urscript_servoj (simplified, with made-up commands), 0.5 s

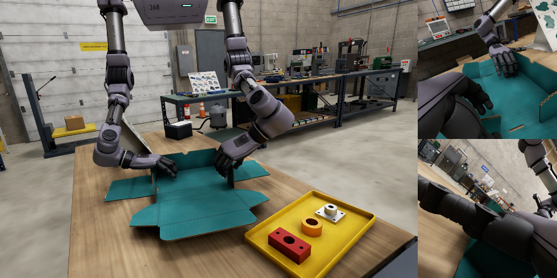R joints 4 2 56 66 -82 -122, 293 -85 -1, 0 45 -89, -11 89 45, 59, tips 123 11 37, 24 86 125, 5 84 124, -14 85 122, -36 86 110. L joints 19 0 57 46 -91 -81, 394 135 67, -36 -15 -92, -15 98 -10, 37, tips 15 -21 124, 23 -73 125, 5 -73 125, -13 -73 122, -34 -74 110. Torso joints 673. Base. Camera 1075 19 378, -95 8 -30, 11 99 -7
right: servoj([0.0693, 0.0267, 0.9801, 1.1580, -1.4252, -2.1358])
right: rq_move(100)
right: set_thumb([0.123, 0.011, 0.037])
right: set_index([0.024, 0.086, 0.125])
right: set_middle([0.005, 0.084, 0.124])
right: set_ring([-0.014, 0.085, 0.122])
right: set_little([-0.036, 0.086, 0.110])
left: servoj([0.3280, 0.0050, 0.9887, 0.7985, -1.5908, -1.4073])
left: rq_move(156)
left: set_thumb([0.015, -0.021, 0.124])
left: set_index([0.023, -0.073, 0.125])
left: set_middle([0.005, -0.073, 0.125])
left: set_ring([-0.013, -0.073, 0.122])
left: set_little([-0.034, -0.074, 0.110])
set_torso([0.673])
set_base([0.000, 0.000, 0.0000])

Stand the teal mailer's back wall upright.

right: servoj([0.0687, 0.0278, 0.9490, 1.1754, -1.4094, -2.1741])
right: rq_move(104)
right: set_thumb([0.124, 0.012, 0.038])
right: set_middle([0.005, 0.081, 0.125])
right: set_ring([-0.014, 0.086, 0.121])
left: servoj([0.5336, 0.0079, 0.6411, 0.7953, -1.5552, -1.4475])
left: set_index([0.023, -0.074, 0.125])
left: set_little([-0.033, -0.073, 0.109])
set_torso([0.671])
set_base([0.000, 0.000, -0.0001])
